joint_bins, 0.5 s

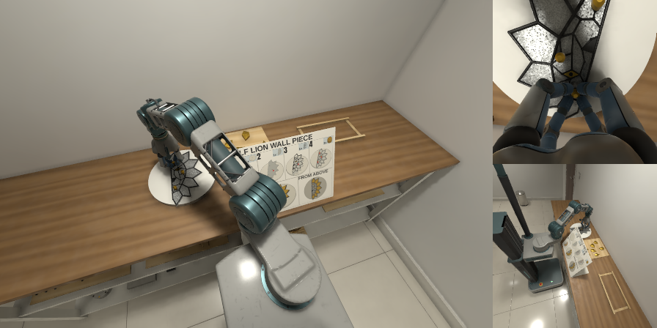R joints -15 -15 51 70 0 59 -24, 643 293 47, 0 0 -100, 58 81 0, 16, tips 0 -17 157, 18 0 157, 0 18 157, -17 0 157. Torso joints 576. Base. Camera 12 141 741, 59 -19 -79, -30 -95 0

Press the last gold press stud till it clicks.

128 128 126 127 128 131 128 0 128 133 125 120 128 124 128 120 124 136 128 124 128 128 128 128
